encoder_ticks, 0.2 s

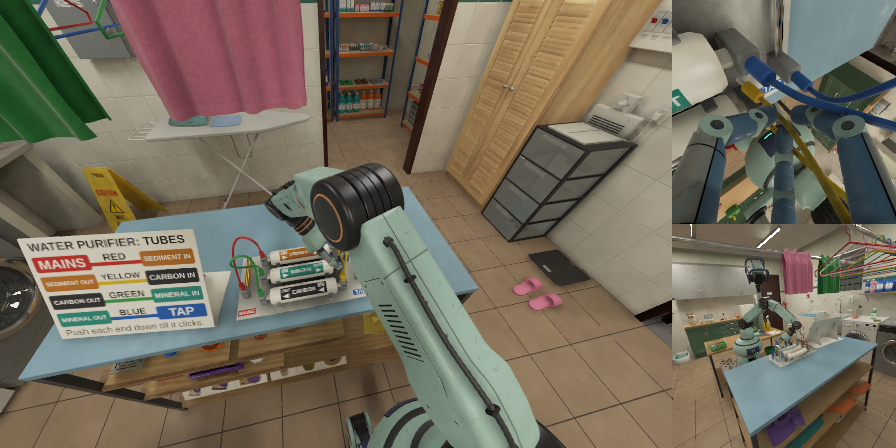R joints -24 46 78 -24 91 159, 439 99 107, -40 -58 -71, -43 -57 70, 15, tips 0 -15 147, 14 8 147, -13 8 146. Torso joints 294. Base. Head -12 46. Camera 50 194 687, 68 -14 -72, -20 -98 0
1779,2576,2930,1778,3078,3860,15,0,-15,147,14,8,147,-13,8,146,294,0,0,2048,1917,2569

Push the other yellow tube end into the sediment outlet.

1780,2575,2933,1778,3076,3859,5,0,-11,146,9,5,147,-10,6,146,294,0,0,2048,1917,2569
